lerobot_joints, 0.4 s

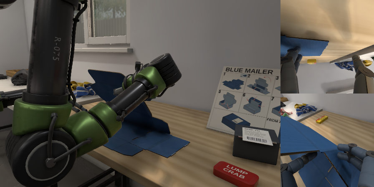R joints 9 -18 136 72 -107 45, 401 -73 162, 60 60 -52, 70 -71 0, 45, tips 0 -32 129, 12 31 130, -12 30 130. L joints -8 -34 128 -62 -75 -49, 383 321 35, 69 24 -68, -20 97 14, 126, tips 0 76 145, 12 -75 146, -12 -74 147. Torso joints 559. Base. Camera -135 -561 330, 74 64 -21, 65 -76 1
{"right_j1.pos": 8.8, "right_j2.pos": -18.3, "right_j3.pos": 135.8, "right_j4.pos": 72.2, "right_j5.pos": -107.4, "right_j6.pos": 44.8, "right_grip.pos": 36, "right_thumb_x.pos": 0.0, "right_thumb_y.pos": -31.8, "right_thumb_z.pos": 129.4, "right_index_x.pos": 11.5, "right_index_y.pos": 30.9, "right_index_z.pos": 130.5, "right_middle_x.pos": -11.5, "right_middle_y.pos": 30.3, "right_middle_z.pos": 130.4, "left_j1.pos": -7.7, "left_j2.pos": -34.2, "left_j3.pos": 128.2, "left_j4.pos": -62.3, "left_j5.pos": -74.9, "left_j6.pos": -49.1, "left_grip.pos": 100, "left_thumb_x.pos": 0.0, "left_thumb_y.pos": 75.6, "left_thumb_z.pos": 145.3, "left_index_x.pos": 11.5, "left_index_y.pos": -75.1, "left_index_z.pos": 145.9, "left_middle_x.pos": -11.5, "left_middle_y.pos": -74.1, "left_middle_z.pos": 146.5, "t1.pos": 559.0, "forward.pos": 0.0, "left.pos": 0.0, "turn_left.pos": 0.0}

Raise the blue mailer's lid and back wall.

{"right_j1.pos": 6.6, "right_j2.pos": -0.3, "right_j3.pos": 125.7, "right_j4.pos": 78.3, "right_j5.pos": -104.4, "right_j6.pos": 70.8, "right_grip.pos": 36, "right_thumb_x.pos": 0.0, "right_thumb_y.pos": -32.0, "right_thumb_z.pos": 129.4, "right_index_x.pos": 11.5, "right_index_y.pos": 30.0, "right_index_z.pos": 130.7, "right_middle_x.pos": -11.5, "right_middle_y.pos": 31.4, "right_middle_z.pos": 130.4, "left_j1.pos": -8.9, "left_j2.pos": -33.7, "left_j3.pos": 126.5, "left_j4.pos": -64.6, "left_j5.pos": -75.9, "left_j6.pos": -48.7, "left_grip.pos": 94, "left_thumb_x.pos": 0.0, "left_thumb_y.pos": 75.5, "left_thumb_z.pos": 145.4, "left_index_x.pos": 11.5, "left_index_y.pos": -63.1, "left_index_z.pos": 149.9, "left_middle_x.pos": -11.5, "left_middle_y.pos": -74.1, "left_middle_z.pos": 146.5, "t1.pos": 558.5, "forward.pos": 0.0, "left.pos": 0.0, "turn_left.pos": 0.0}
